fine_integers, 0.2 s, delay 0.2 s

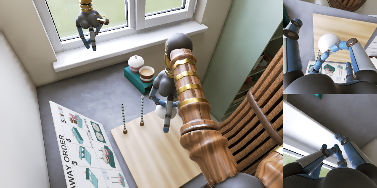R 843 -376 1070, 0 0 -100, 97 24 0, 0, tips 0 27 160, 32 5 189, -1 35 190, -32 3 189. L 491 36 1014, 0 1 -100, -98 19 0, 13, tips 0 16 162, 116 0 177, 0 -17 162, -117 0 177. Base. Camera 630 488 1585, -4 -67 -74, -100 5 1
84287,-37614,106981,19324,24747,-2,0,0,2744,16050,3181,508,18904,-103,3546,18991,-3212,328,18942,49062,3562,101387,-19949,24191,91,1303,0,1568,16231,11577,-1,17674,-7,-1695,16198,-11677,2,17652,0,0,0

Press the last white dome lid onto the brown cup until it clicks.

84301,-37686,106913,19327,24753,4,0,0,2853,15949,3189,512,18903,-104,3335,18903,-3170,351,18998,49855,-6163,103575,-19910,24326,-23,0,0,1346,16079,11588,-1,17665,-6,-1213,15898,-11691,2,17647,0,-5,0
